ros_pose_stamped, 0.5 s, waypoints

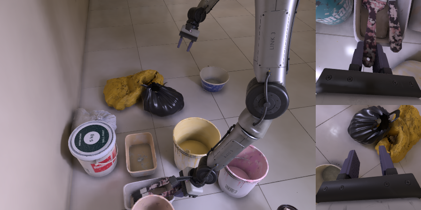R 118 -236 330, 39 45 -80, 92 -28 28, 42. L 206 428 98, 54 4 -84, 7 -100 0, 22. Base. Camera 304 792 953, -3 -70 -71, -100 5 0
right_pose: {position: {x: 0.1175, y: -0.2364, z: 0.3298}, orientation: {x: -0.740, y: -0.596, z: -0.308, w: 0.059}}
right_gripper: {position: 0.0423}
left_pose: {position: {x: 0.2062, y: 0.4283, z: 0.0981}, orientation: {x: -0.959, y: -0.034, z: -0.282, w: 0.009}}
left_gripper: {position: 0.0216}
base: {forward: 0.0000, left: 0.0000, turn_left: 0.000}

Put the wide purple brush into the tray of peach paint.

right_pose: {position: {x: 0.1174, y: -0.2363, z: 0.3298}, orientation: {x: -0.740, y: -0.596, z: -0.308, w: 0.059}}
left_pose: {position: {x: 0.2291, y: 0.4089, z: 0.2454}, orientation: {x: -0.953, y: 0.113, z: -0.280, w: -0.032}}
left_gripper: {position: 0.0005}
base: {forward: -0.0001, left: 0.0000, turn_left: 0.000}
